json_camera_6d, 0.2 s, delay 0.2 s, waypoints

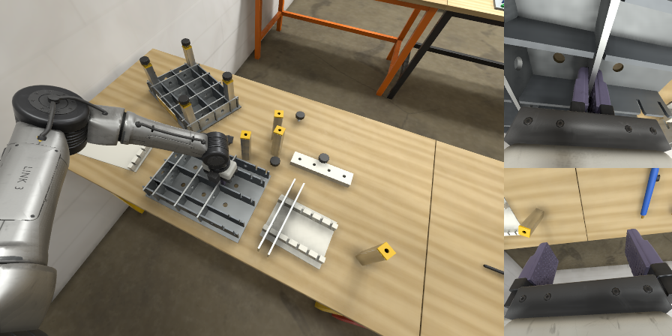R 539 150 369, 0 50 87, 92 34 -19, 94. L -99 36 742, 0 50 87, 90 38 -22, 5. Base. Head 23 60. Camera 704, 0 -50 -87
{"right": {"position": [0.539, 0.150, 0.369], "rotation": [0.389, -0.800, 0.457, 0.921, 0.337, -0.194], "gripper": 0.094}, "left": {"position": [-0.099, 0.036, 0.742], "rotation": [0.436, -0.782, 0.446, 0.900, 0.378, -0.218], "gripper": 0.005}, "base": [0.000, 0.000, 0.000], "head": [0.401, 1.051]}

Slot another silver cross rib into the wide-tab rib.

{"right": {"position": [0.539, 0.150, 0.369], "rotation": [0.389, -0.800, 0.457, 0.921, 0.337, -0.194], "gripper": 0.094}, "left": {"position": [-0.099, 0.037, 0.744], "rotation": [0.436, -0.783, 0.444, 0.900, 0.378, -0.218], "gripper": 0.019}, "base": [0.000, 0.001, 0.000], "head": [0.393, 1.051]}
